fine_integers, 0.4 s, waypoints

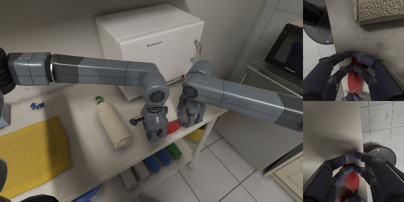R 577 -37 23, 0 0 -100, -78 -62 0, 0, tips 22 -4 176, 22 8 177, -22 9 177, -22 -9 177. L 471 96 22, 0 0 -100, 78 62 0, 0, tips 22 5 177, 22 -13 177, -22 -7 176, -22 5 176. Head 14 47. Camera 127 20 610, 66 17 -73, 25 -97 0
57673,-3658,2270,-28274,13681,37,0,2195,-405,17645,2211,839,17724,-2211,863,17720,-2211,-867,17720,47065,9595,2234,13670,28244,-16,0,2222,535,17700,2211,-1308,17695,-2211,-734,17631,-2211,501,17630,2488,8215

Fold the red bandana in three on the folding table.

57986,-3416,4070,-27540,13333,-603,0,2196,2104,16183,2211,-2843,15538,-2211,-2811,15532,-2211,2821,15529,47387,9865,4070,13491,27866,1368,0,2223,-2015,16227,2211,2391,15612,-2211,2622,15624,-2211,-2837,15530,2491,8215
